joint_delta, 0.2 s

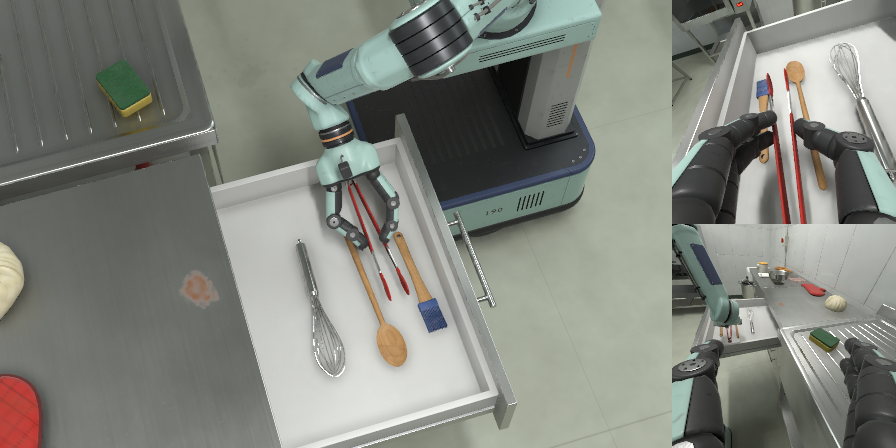R joints -4 17 -1 128 71 49 -64, 542 1 344, 33 86 -38, 94 -35 2, 152, tips 0 -92 177, 15 90 178, -15 90 178. L joints 37 42 24 129 111 -100 95, 408 528 76, -11 76 -64, 98 -1 -19, 22, tips 0 24 178, 15 -18 178, -15 -23 179. Torso joints 463. Camera 695 1413 1868, -11 -46 -88, -96 28 -2

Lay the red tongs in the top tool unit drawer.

R500499500500498500502500 L509524489497471505515485t500497499m500505499 T499
